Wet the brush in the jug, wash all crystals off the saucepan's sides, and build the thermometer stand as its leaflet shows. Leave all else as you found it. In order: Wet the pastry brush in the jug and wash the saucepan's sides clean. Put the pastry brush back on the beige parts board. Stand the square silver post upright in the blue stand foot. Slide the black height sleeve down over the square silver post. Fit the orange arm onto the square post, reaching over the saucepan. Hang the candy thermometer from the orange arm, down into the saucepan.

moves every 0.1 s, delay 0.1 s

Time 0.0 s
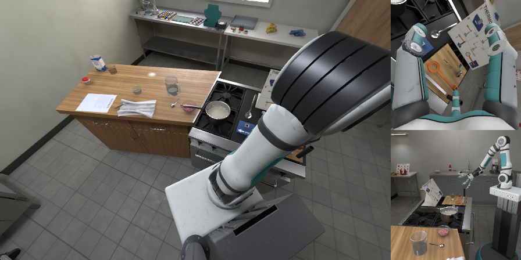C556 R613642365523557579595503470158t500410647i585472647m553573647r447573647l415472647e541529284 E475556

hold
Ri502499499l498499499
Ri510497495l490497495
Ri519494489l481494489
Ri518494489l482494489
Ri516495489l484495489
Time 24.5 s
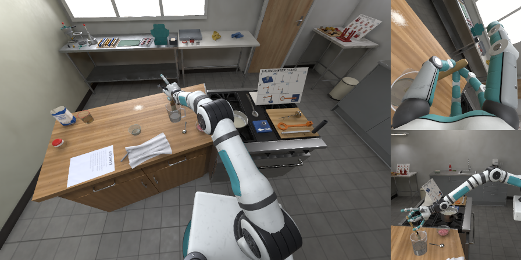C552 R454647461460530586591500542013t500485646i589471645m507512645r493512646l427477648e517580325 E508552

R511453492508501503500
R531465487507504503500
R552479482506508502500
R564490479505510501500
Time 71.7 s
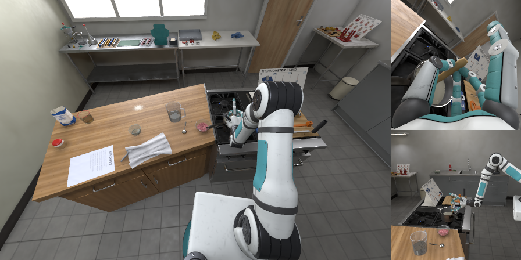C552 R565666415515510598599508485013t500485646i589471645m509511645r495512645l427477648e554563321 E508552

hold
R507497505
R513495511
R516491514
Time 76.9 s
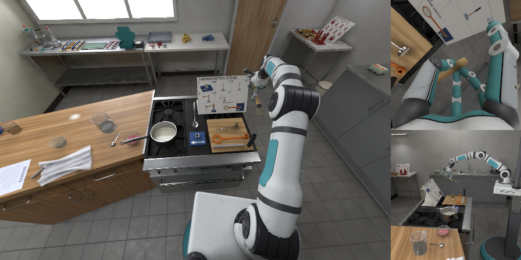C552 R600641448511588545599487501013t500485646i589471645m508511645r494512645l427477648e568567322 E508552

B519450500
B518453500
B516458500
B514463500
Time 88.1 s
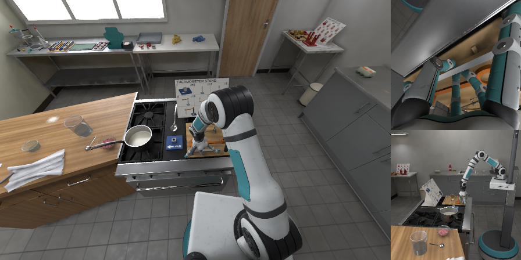C552 R511713369514599502492499600014t500484647i610465632m508512647r492512647l391465633e523564317 E508552

Rt500513493i502499498m496493495r506492494l498499498
Rt500522486i499500501m491487489r510485489l501500500
Rt500527481i496501504m487481485r514480484l503501503
R500496499i494502505m488482486r512480485l505502504
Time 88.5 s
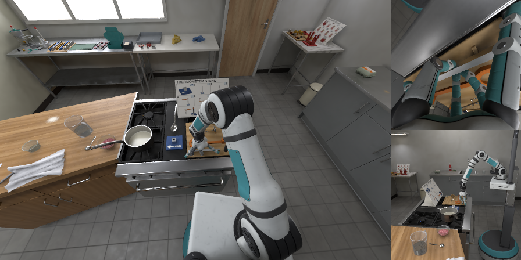C552 R511713369514599501492500600010t500487646i608465633m507511646r494511646l394466635e524564317 E508552

R498483499t500525483i493502505l504501503
R494468499500501500500i494502504m489482486l504501503
R486457500501502502500i495502504r511480485l505501503
R476454502504504505500i494502504
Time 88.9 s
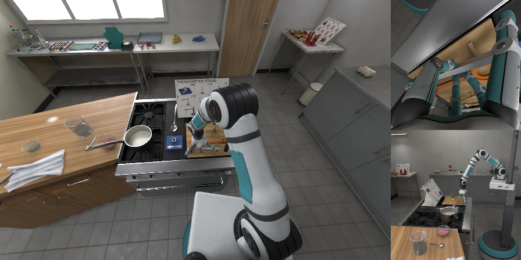C552 R508701369513599502494499600010t500487646i601467639m506511645r494511646l399467639e524557311 E508552

R462468506508508511500
R451485509511512516500i498501501m490482487r511479485l504502502
R447495513513515519500i498500501l505502503
R447498515515517521500i498501501l505502503
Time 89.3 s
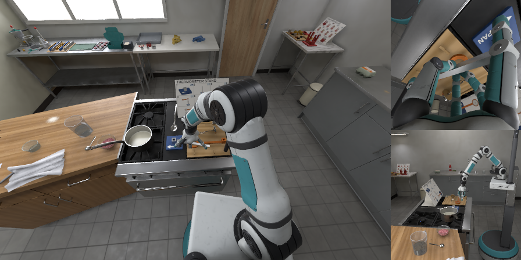C552 R487693374493598517513484598009t500487646i597469642m506511645r494511646l404469642e522553305 E508552

R449498517516520523500m491482487l505502502
R451495519517523524500
R460491518517523524500i497501501r510479485l503501501
R469487516517522522500
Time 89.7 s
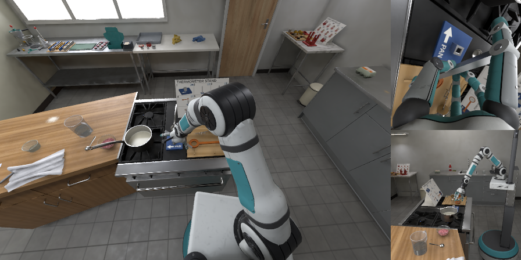C552 R465691383471584546551473582009t500487646i594470643m506511645r493510646l410471644e516555304 E508552

R475483516517523522500
R483478516520526524500i497501501m492481487l501500501
R492472514523528526500
R504467508524529526500
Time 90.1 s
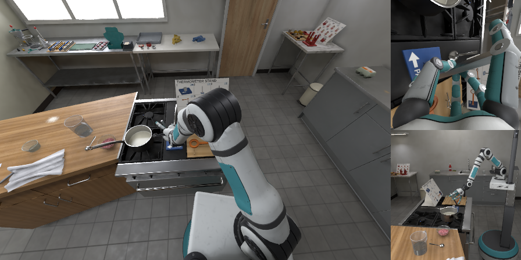C552 R457681391470555578585478547009t500487646i590471644m506511645r493510646l410471645e509558303 E508552

R512468502525528524500
R515480495524524520500
R513495491521519515500
R505511493512511508500
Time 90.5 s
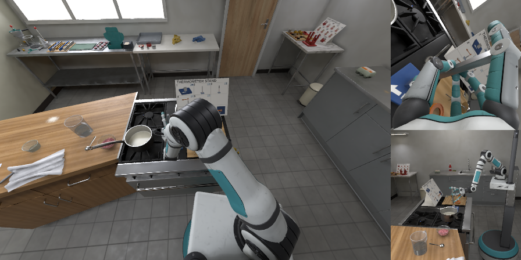C552 R462672391491518598600498509009t500487646i590471645m506511645r493510646l411471645e498567302 E508552

R498519496
R498512498
R500503498501500500500
Rm493481487r509479484
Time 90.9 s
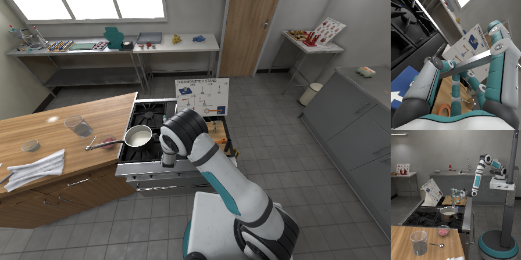C552 R462677390494514599600500506009t500487646i590471645m506511645r493510646l411471645e494573303 E508552

hold
hold
hold
hold
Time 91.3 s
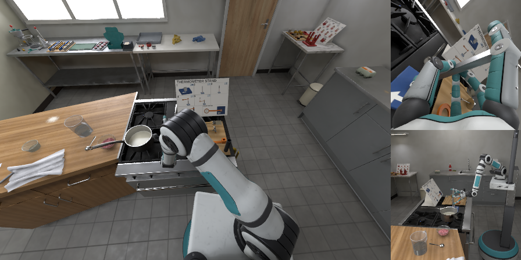C552 R462677390494514599600500506009t500487646i590471645m506510645r493510646l411471645e494573303 E508552

hold
R502499499499499499500m494481487r509479485
R503499499497498498500
R503499499497498498500
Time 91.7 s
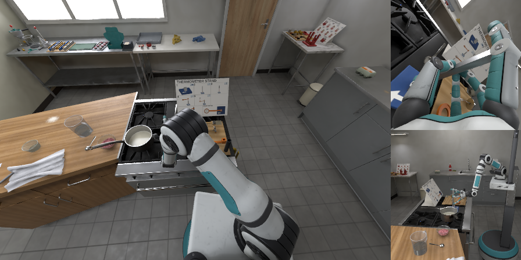C552 R462678390493517598600498508009t500486646i590471645m506510645r493510646l411471645e495572303 E508552

R503500499497498498500
R502502499
R501503499t499526482m495481488r508479486
R501504499
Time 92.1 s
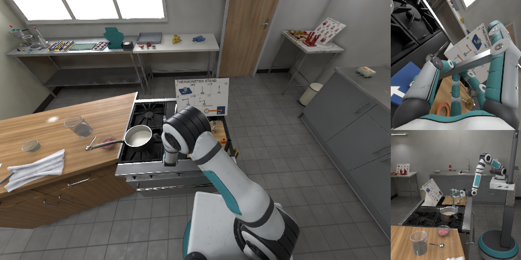C552 R462679391491520598599496510009t500486646i590471645m506510645r493510646l411471645e495572304 E508552

R501504499
R501504499
R501504499
R501503499
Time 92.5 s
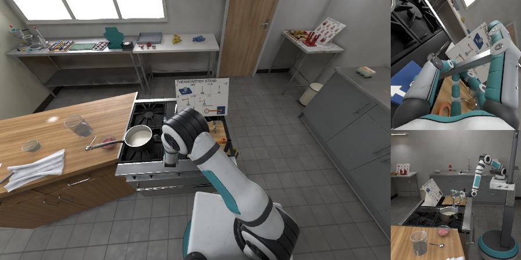C552 R462682391491520598599497510009t500486646i590471645m506510645r493510646l411471645e495574305 E508552

R501504498
R501504498
R501504499m496481489
R501504499
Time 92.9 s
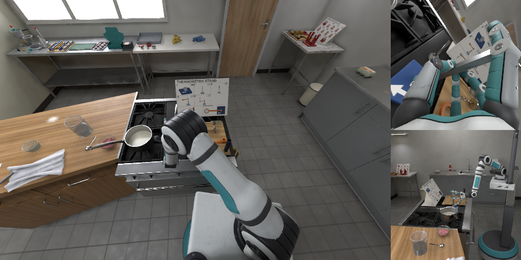C552 R462684391491520598599497510009t500486646i590471645m506510645r493510646l411471645e494576305 E508552

R501504499
R501504499
R501504499
R501504499t499526481m496480488r507479486
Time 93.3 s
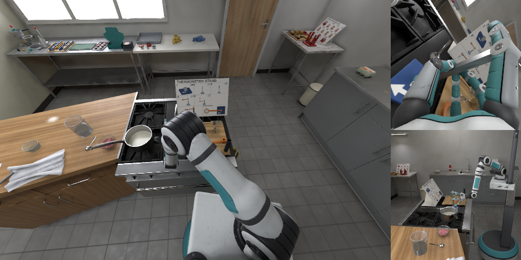C552 R462687391491520598599497510009t500486646i590471645m507510645r493510646l411471645e493578306 E508552

R501504499
R501504499
R501505498
R501498499500500500500
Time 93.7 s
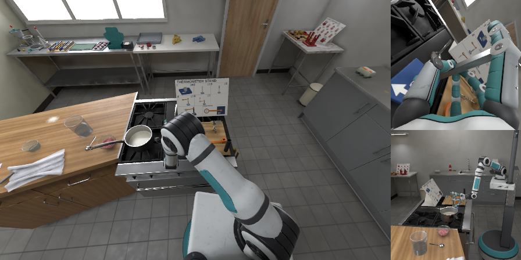C552 R462688391491519598600497510009t500486646i590471645m507510645r494510646l411471645e492580307 E508552

hold
hold
Rt499526481m497481489
R501499499
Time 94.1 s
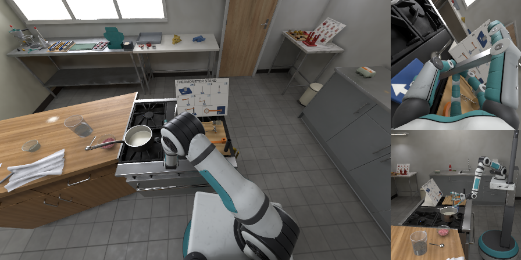C552 R462688391491519598599497510009t500486646i590471645m507510645r493510646l411471645e493579307 E508552

hold
Rt499524483m494484490r508483488
Rt500512493m498492496r503491495
R502498499t500499500m501500500r500499500
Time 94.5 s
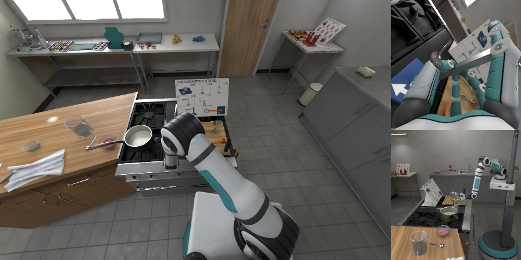C552 R462688391491519598599497510010t500486646i590471645m507511645r493510646l411471645e492579307 E508552

Rm501500500r499500500
Rm501500500r499500500
Rt500500499m501501499r499501499
Rt500499499m502501499r499501499
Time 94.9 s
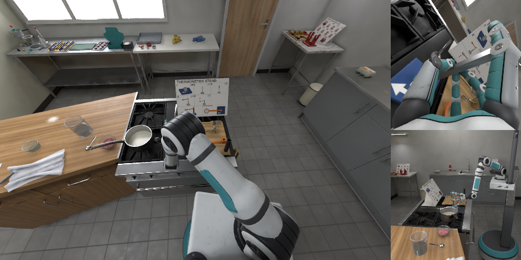C552 R462688391491519598599497510014t500484647i590471645m508512646r492511646l411471645e493579307 E508552

Rt500495500i504499498m504505500r496505500l496499498
Rt500490500i513495492m508509501r493510500l487496492
Rt500489500i516495491m508510501r492511501l487496492
Ri513495491r494508501l487496492
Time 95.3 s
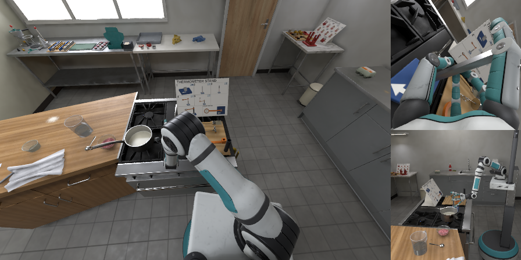C552 R462688391491519598599497510032t500475646i600468639m514519646r487519646l402468640e493579307 E508552

R501497493t500501500i510497493m501501501r499501501l489496492
R501494484t500499500i508497493m501501500r499501500l490497492
R504488475t500496500m503504500r497503500l493498494
R508483470t500491500m505507500r495507500
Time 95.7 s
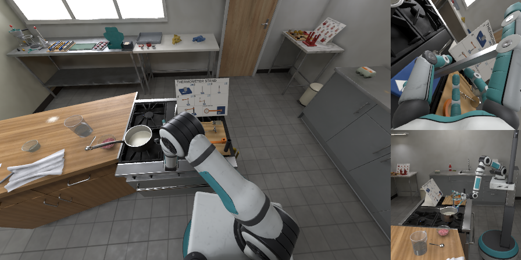C552 R463685385491519598599497510039t500472646i611464631m516522646r484522646l390464631e492576303 E508552

R515479474498498494500t500491500i502499498m505508500r494508500l498499498
R523477484494495483500
R527481499492490471500m502503500
R526489513490483462500
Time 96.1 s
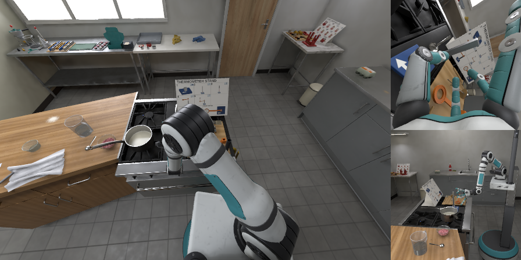C552 R471677378489529595594473519057t500463646i612463629m521530646r478530646l388463630e501561299 E508552

R526494520489479458500
R529494518491476457500
R533492512492472457500
R537491507492470457500
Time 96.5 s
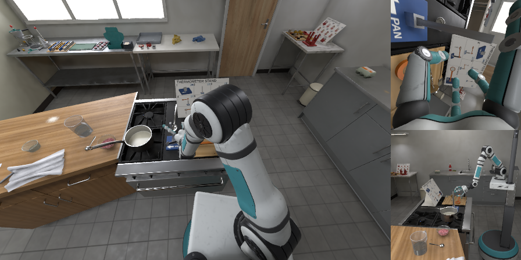C552 R483675385482552584547430553058t500463646i612463629m521530646r478530646l388463629e518549299 E508552

R542491502493469459500
R544490497494468461500
R545490493494469464500
R544491490494470467500
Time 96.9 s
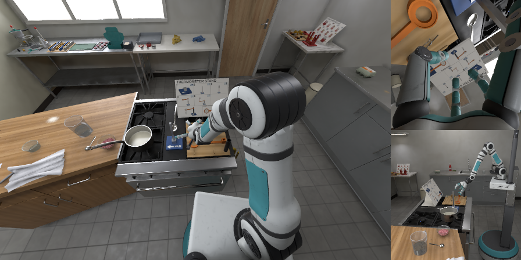C552 R502672384482570569472429565058t500463646i612463629m521530646r478530646l388463629e534541293 E508552

R543492488494472470500
R536494488495478478500
R526495490496484485500
R521496492497488488500
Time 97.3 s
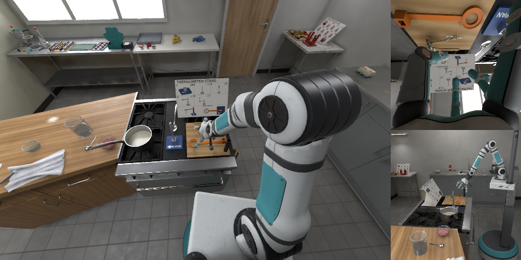C552 R517670380487581557430452552058t500463646i612463629m521530646r478530646l388463629e541536286 E508552

R520496492497489489500
R518497493498490491500
R512498495499494495500
hold
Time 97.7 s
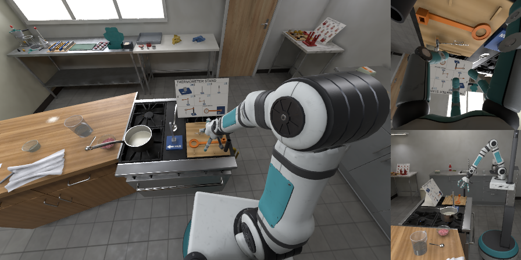C552 R524668377489584553417463542058t500463646i612463629m521530646r478530646l388463629e544535283 E508552

hold
hold
hold
hold
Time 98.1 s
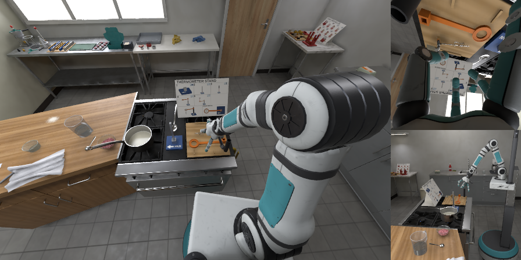C552 R524669377489584553417463542058t500463646i612463629m521530646r478530646l388463629e544535283 E508552

R515497492498491493500
R530494485495481486500
R542493479493477482500
R549496477492476480500
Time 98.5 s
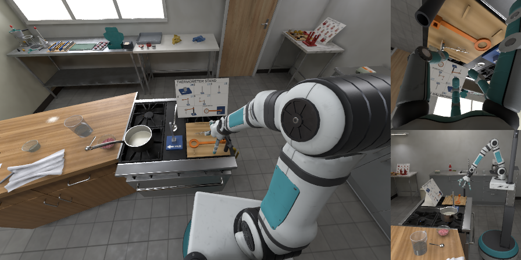C552 R535667371493589545405481523058t500463646i612463629m521530646r478530646l388463629e547533278 E508552

R548505482493481484500
R544514488495487489500
R535519495
R525519499500499498500
